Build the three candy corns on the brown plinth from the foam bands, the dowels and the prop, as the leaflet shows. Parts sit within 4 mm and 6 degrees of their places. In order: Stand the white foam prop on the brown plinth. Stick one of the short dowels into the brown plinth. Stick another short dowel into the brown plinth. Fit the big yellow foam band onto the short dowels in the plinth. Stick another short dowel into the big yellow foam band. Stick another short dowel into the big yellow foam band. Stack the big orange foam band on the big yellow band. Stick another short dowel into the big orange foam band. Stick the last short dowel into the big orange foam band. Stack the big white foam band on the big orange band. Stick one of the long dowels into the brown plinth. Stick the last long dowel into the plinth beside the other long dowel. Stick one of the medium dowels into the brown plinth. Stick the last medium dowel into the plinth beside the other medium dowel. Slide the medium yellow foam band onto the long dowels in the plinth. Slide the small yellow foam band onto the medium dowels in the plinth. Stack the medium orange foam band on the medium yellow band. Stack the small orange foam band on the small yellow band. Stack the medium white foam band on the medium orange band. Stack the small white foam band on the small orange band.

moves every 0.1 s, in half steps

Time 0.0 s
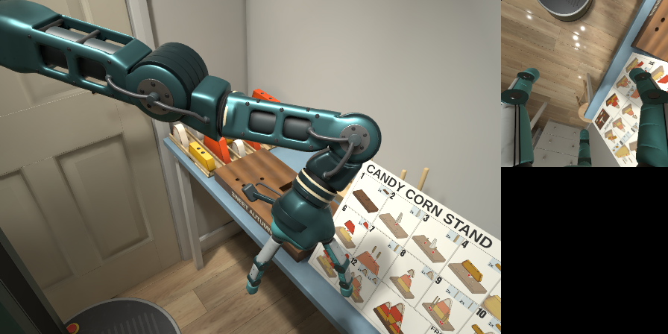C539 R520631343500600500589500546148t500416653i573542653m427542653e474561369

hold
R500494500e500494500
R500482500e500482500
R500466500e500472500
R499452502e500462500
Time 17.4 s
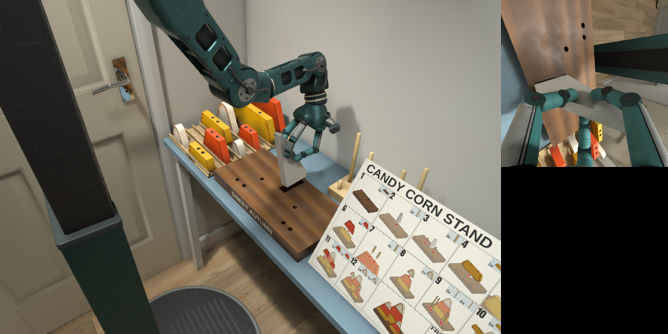C539 R527658455451578460414451510028t500479649i517510650m478513652e492595436

R500510500500498503500
R501518501500496506500
R501516501
R501510501
R500508500
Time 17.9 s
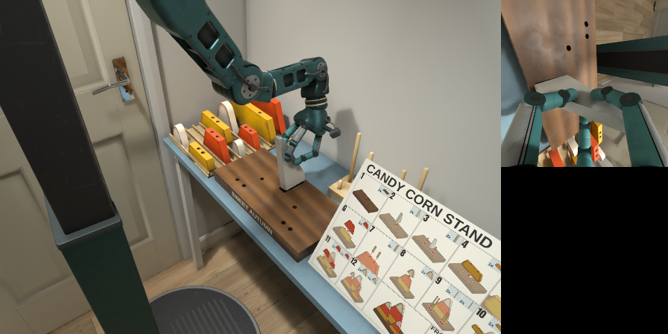C539 R528662455450576459415448509028t500479649i517510650m478513652e494594437

R497506500
R493504499
R490502499
R493500499501500501500
R497500497504500504500
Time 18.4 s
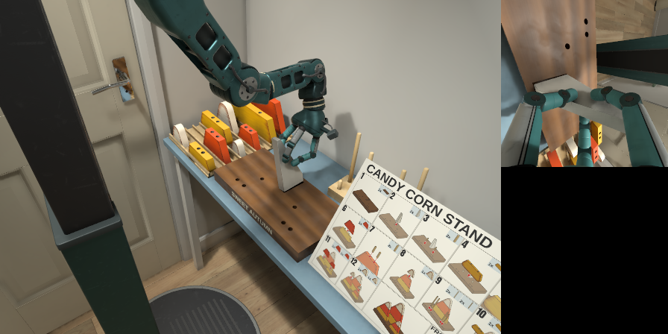C539 R526663455449576460415448508028t500479649i517510650m477513652e493594436

R504502493507500510500
R512504490511500515500
R516506488512502516500
R515506489511502515500
R512508492509500511500
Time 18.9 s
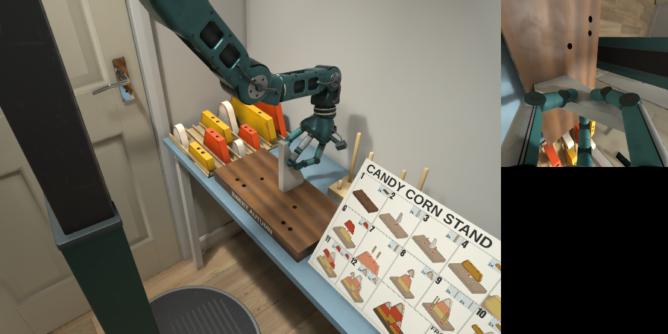C539 R529664452439573467423437504027t500479649i516509649m477513652e498592435

R510510495506500508500
R506510497
R504508498
hold
hold
hold
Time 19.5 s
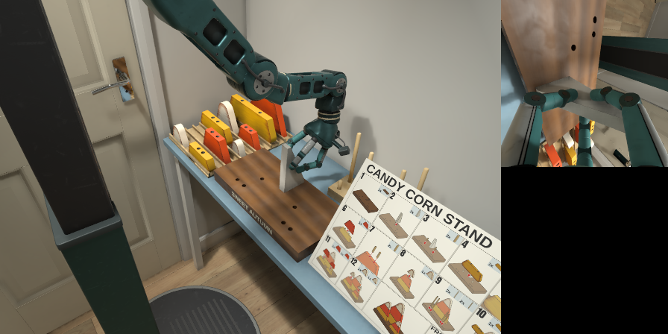C539 R530666452438571469424435502027t500479649i516509649m477513652e502590435

R499508501
R499516501
R501516501
R501512501
R500508500
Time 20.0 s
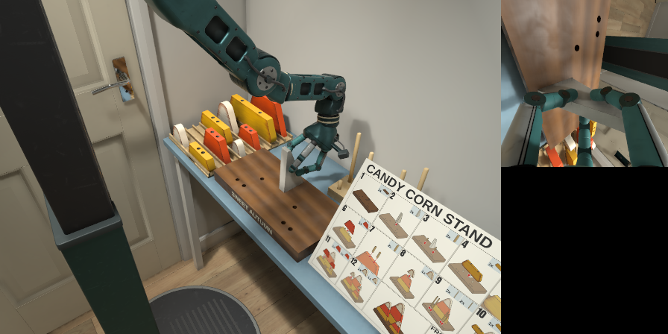C539 R530669452437571468424435502027t500479649i516509649m477513652e504588437

hold
hold
hold
Rt500502499i494496497m514492494
Rt500497501i501500500m507496497
Rt500491503i508505502m499501500
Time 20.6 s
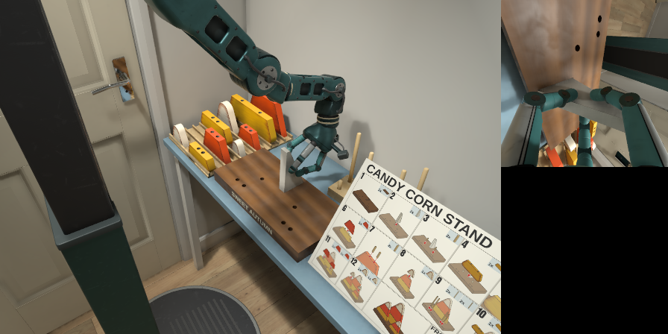C539 R530669452438571469424435502029t500478649i517510650m477514652e504588437

Rt500490503i511506503m496502501
Rt500491503i511506503m496502501
hold
R500486500t500499500i502501500
R499464501
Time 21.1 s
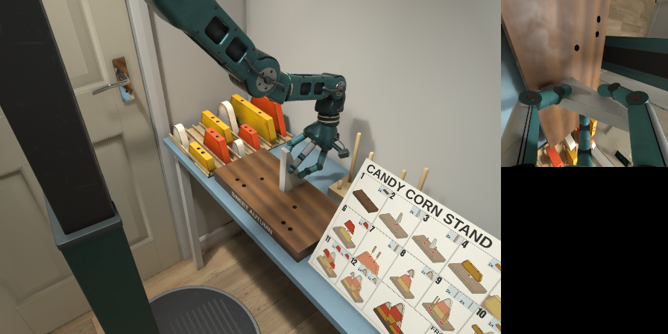C539 R530668452438572469424435502047t500468653i528516653m473516653e503589436

R497446503
R499434501
R499430499
R499428499
R500434500
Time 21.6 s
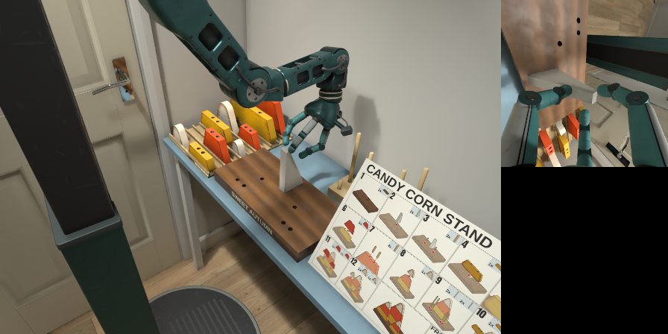C539 R530649452438572469424435502046t500469652i527516652m473516653e498593433

R500446500
R500464500
hold
hold
hold
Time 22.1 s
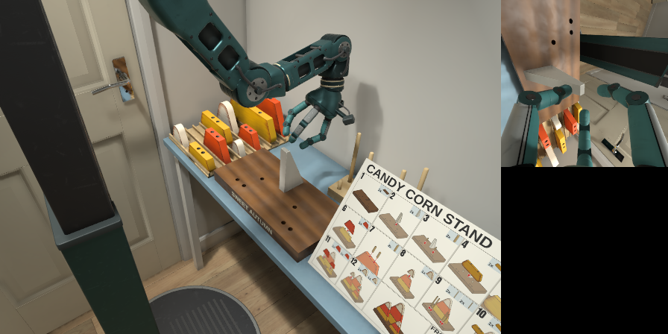C539 R530643452438572469424435502046t500469652i527516652m473516653e498593433

R519492488503502494500t500501500i499499500m502499499
R540484474504506487500t500505499i494497499m507496498
R561482461506512481500t500504500i497498500m503498500
R577482451508514477500t500503499i497498499m504498499
R586482448507516471500t500500501i500500501m500500501
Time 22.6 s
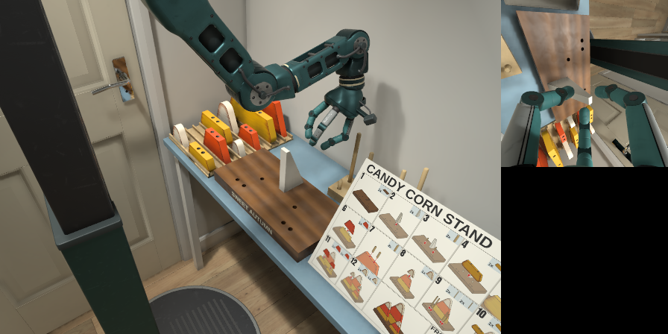C539 R542639445446581477416445506038t500473652i524514652m477513652e502593428

R588484451504518469500t500504501i497498501m503498501
R589484454501520466500
R589486457500520462500t500505500i496498500m504498500
R589490457498520458500m502499500
R589494457497522453500t500505498i495497498m506497498
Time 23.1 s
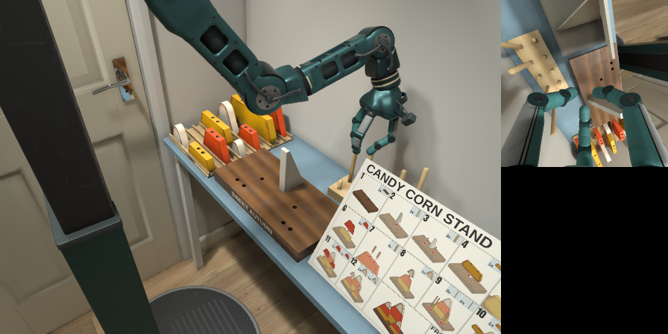C539 R571636431476596486405480524028t500478653i520512652m481511653e506591423

R587502452498522452500t500502500i498499500m502499500
R583508448502522453500t500502499i497498499m503498499
R577512446504520457500t500506498i492495497m508495497
R570514447504516463500t500501500i499500500m501499500
R553514459504512471500t500504499i495497498m505497498
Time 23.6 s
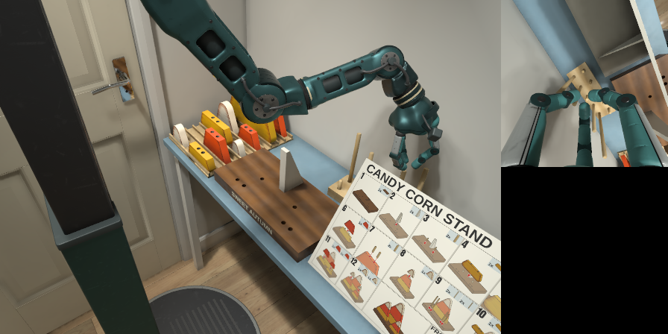C539 R593638417512599490410515542016t500483651i514508651m487508651e506592417

R533514473502508480500t500497502i503502502m496503502
R515510487501504490500
R504504498501502496500
hold
hold
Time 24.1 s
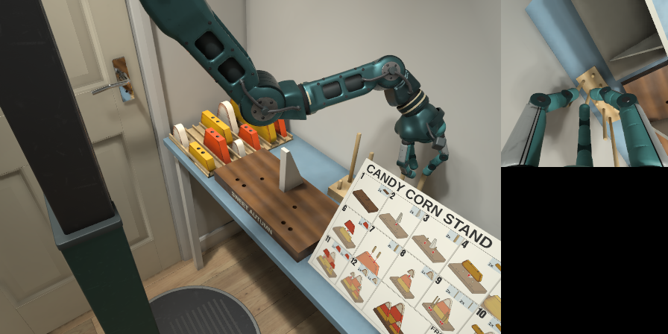C539 R596639415519598491413521544021t500481653i516509652m484509652e506593415

hold
R500510500e500510500
R500526500e500526500
R500540500e500538500
R500550500e499542499
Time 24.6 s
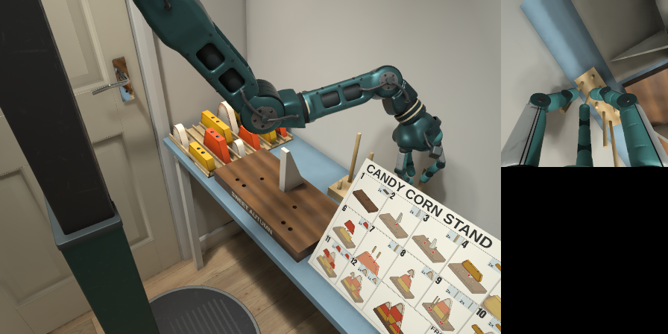C539 R596646415519598491413521544021t500481653i516509652m483510652e506598415

R500550500e499542499
R500544500e499542499
R500540500e500542500
R499540501e500542500
R499534501e500542500
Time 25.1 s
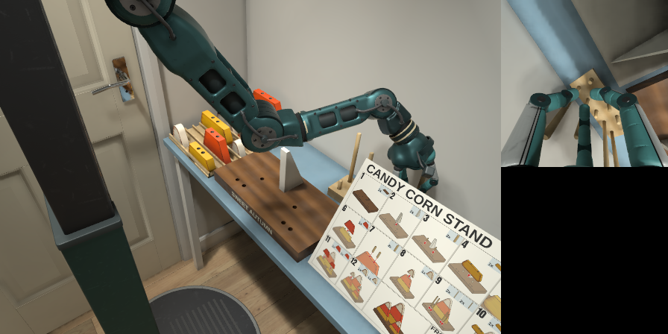C539 R596658415519598491413521544021t500481653i516509652m483510652e506609415

R500518500e500532500
hold
hold
hold
hold
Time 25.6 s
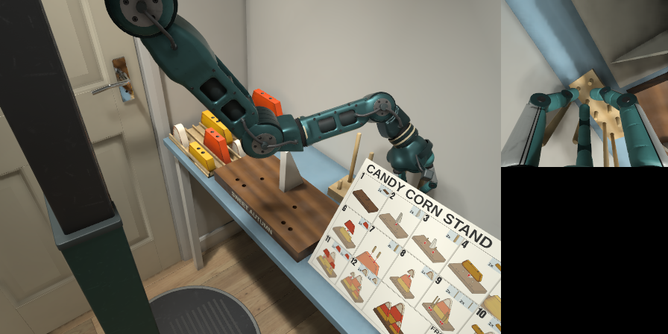C539 R596660415519598491413521544021t500481653i516509652m483510652e506613415

R500506500
R500524500
R500544500
R500556500
R501562501500498497500
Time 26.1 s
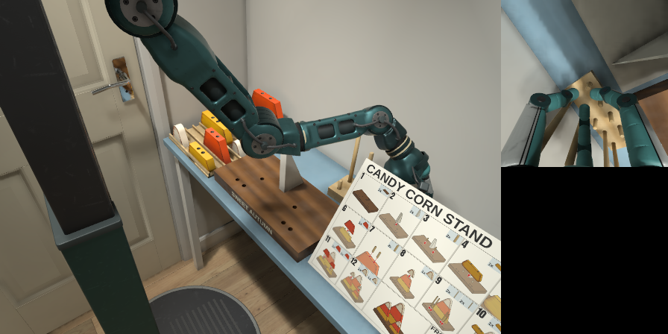C539 R596670415519598491413521544022t500481653i516509652m483510652e506613415

R501562501
R500560500
R501548501
R501534501
R500518500
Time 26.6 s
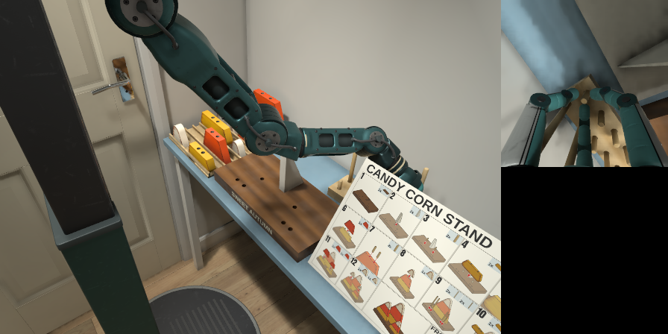C539 R597682415520598491413522544022t500481653i516509652m483510652e508612415

hold
hold
Rt500503500i498499500m502499500
Rt500506500i496498500m504498500
hold
Rt500505500i496498500m504497500
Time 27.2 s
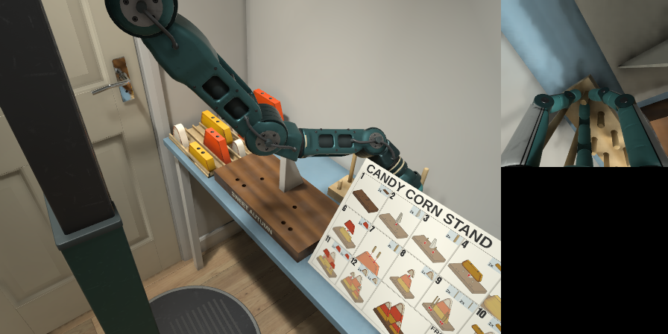C539 R597683415520598491413522544016t500485653i514508652m486508653e508612415

Rt500501499i499499499m501499499
Rt500509495i490494494m511494494
Rt500517490i479488486m521488486
Rt500524485i471483478m529483477
R500496500t500525484i469482475m531482474
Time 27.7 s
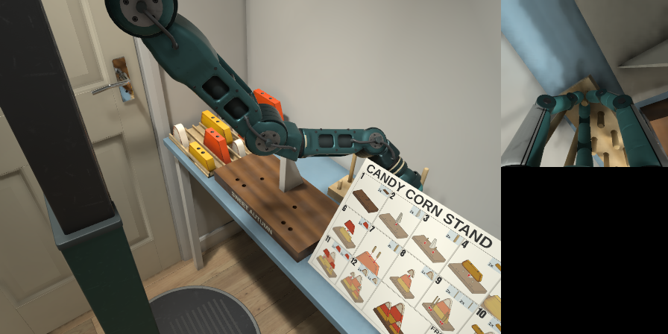C539 R597683415520598491413522544006t500490651i510506651m490506651e508612415

R500482500i470483475
R500470500t500523485i471483476m530483475
R500466500t500522486i472484478m529484477
R500470500t500521487m528484478
R500482500i473485479
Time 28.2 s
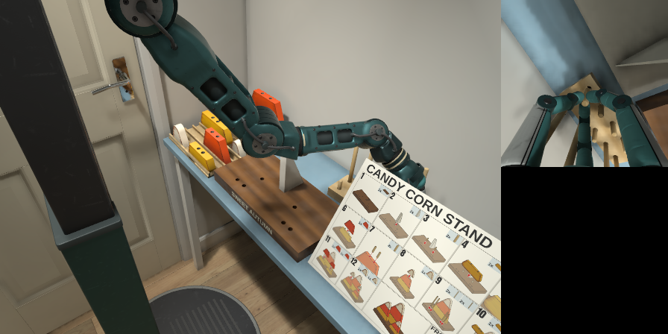C539 R597676415520598491413522544005t500491651i510506651m490506651e506613415

hold
Rt500520487i473485480m527485479
hold
R499496501i474485480
R491482510
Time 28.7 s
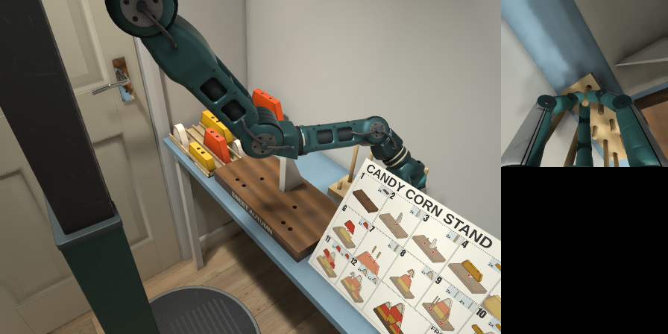C539 R597675415520598491413522544005t500491651i510506651m490506651e506613415

R481466523499498501500
R465454541499496504500
R452450559500494506500
R442456569500494506500
R438460573499494507500
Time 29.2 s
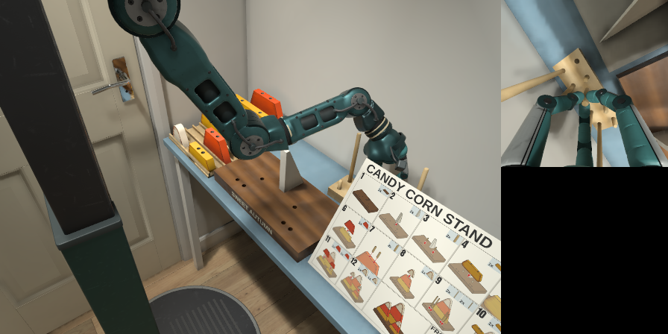C539 R586663427517598491410520540005t500491651i510506651m490506651e498617419

R432466574499496507500
R431470572500496508500
R429474571502496507500
R426476568502496507500
R421482566502496507500
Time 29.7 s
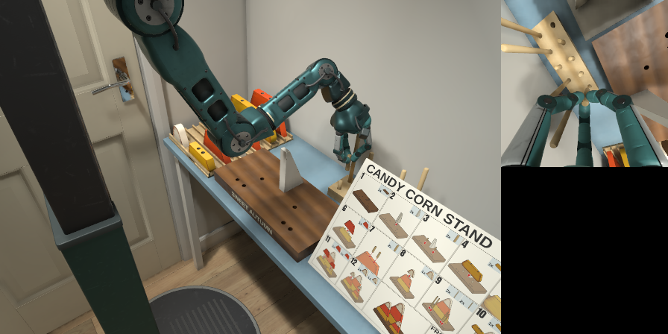C539 R564655449512599492408514536005t500491651i510506651m490506651e490620425

R419484564502496507500
R415490557502496507500
R412494552
R408500544502498504500
R402504535502498504500
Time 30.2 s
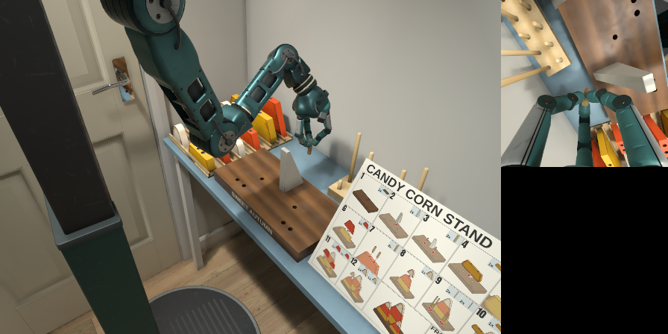C539 R542653462508599494406510533005t500491651i510506651m490506651e479622427

R400512523503498503500t500520488i473486480m527486479
R400522514503496500500i473486480m527486479
R404536501i473486480m527486479
R412548490501498499500i473486480m527486479
R429562483503498497500t500519488i473486480m527486480
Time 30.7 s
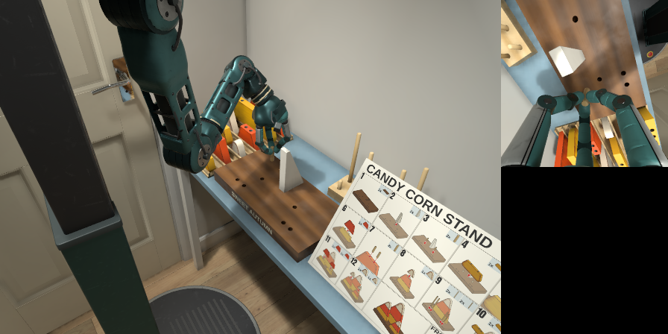C539 R514662464510599496406511531005t500491651i510506651m490506651e465627417

R448570485503498497500i473486480m527486480
R470562489i474487480m527486480
R488546495500500500500i474487481m527486481
R499524499i474487481m527486480
Ri474487481m527486480
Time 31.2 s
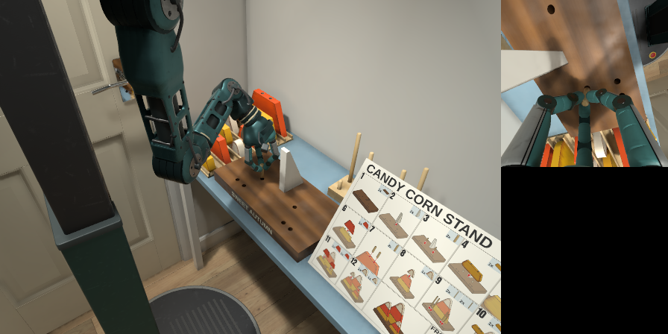C539 R508674462511599496406512531005t500491651i510506651m490506651e461627409

Rt500519489i474487481m527486480
Ri474487481m527487480
Ri474487481m526487480
R500500500t500518489i474487482m526487481
Ri475488482m526487481
Ri475488483m525488482
Rt500517490i475488483m525488482
Ri475488483m525488482
Ri476488483m525488483
R501502501i476489483m525488483
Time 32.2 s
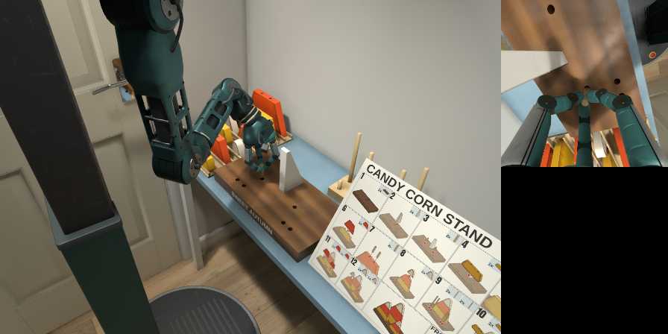C539 R508674462511599496406512531005t500490651i510506651m490506651e461627409

R501504501i476489483m524488483
R501506501i476489483m524488483
R500510500i476489483m524488483
R499516499i476489484m524489483
R497520497i476489484m524489483
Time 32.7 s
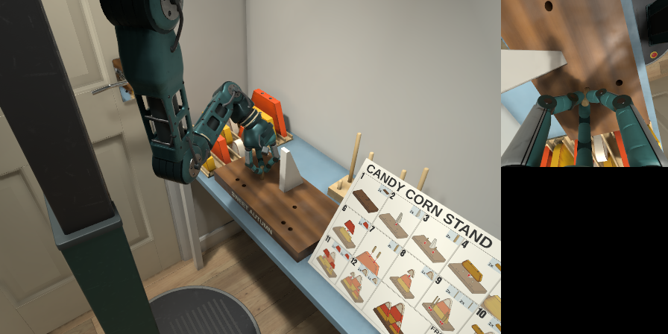C539 R509677462512599496406512531005t500490651i510506651m490506651e461627409

R497514497i476489484m524489483
Ri475489483m525488483
Ri475488483m525488483
Ri475488483m525488483
Ri475488483m525488483
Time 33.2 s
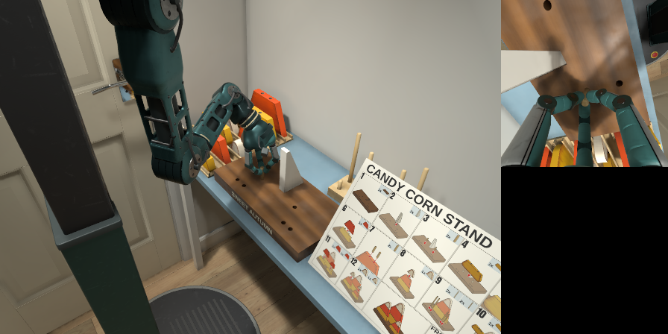C539 R508677462512599497406512531005t500490651i510506651m490506651e461627409

Ri475489483m525488483
Ri475489483m525488483
R500506500i475489483m525489483
R500502503497500500500t500513493i481491488m520491488
Rt500505498i493497497m507497497
R500502500t500499500i501500500m499500500
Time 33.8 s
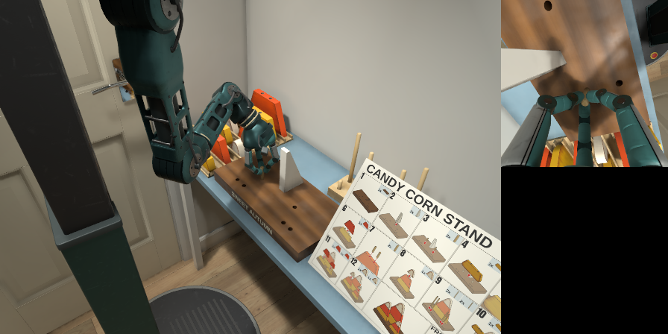C539 R508677463512599496406513531006t500490651i511506651m490506651e461627409

Rt500499500
Rt500498499i501501499m499501499
Rt500498499i502501499m499501499
Rt500497500i502501500m498501500
Rt500498500m498501500
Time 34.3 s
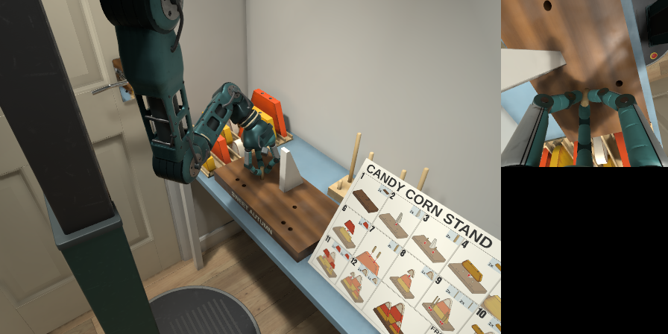C539 R508677462512599495406512531013t500486651i513508651m487508651e461627409

R500498500i500500501
R500486500501500501500t500498501i501501501m499501501
R500476500503500506500t500497501
R500476500503500511500t500497501i502501501m499501501
R503480500505500515500
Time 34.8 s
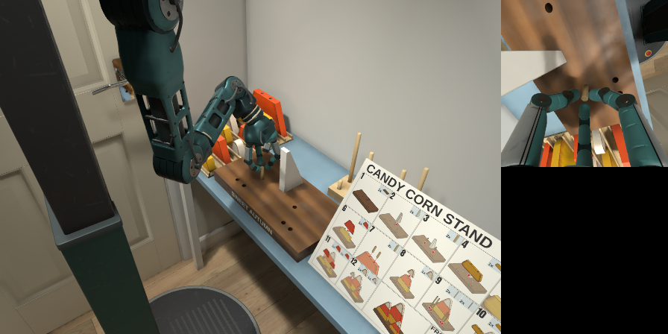C539 R508674462507600497405508531017t500483652i514508652m485509652e461627410

R503484500505500513500
R500488500503500508500t500499500
R500494500502500504500
hold
hold
Rt500502500i498499500m502499500
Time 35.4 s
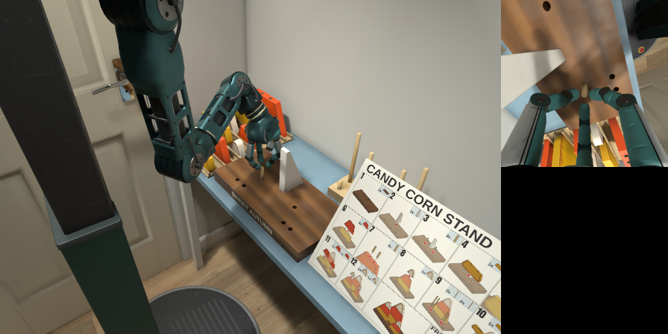C539 R508671462500600500405500531019t500482652i515509652m485509652e462627410

Rt500504500i496498500m504498500
Rt500504500
Rt500504500i496498500m504498500
Rt500504500i496498500m504498500
Rt500504500i496498500m504498500
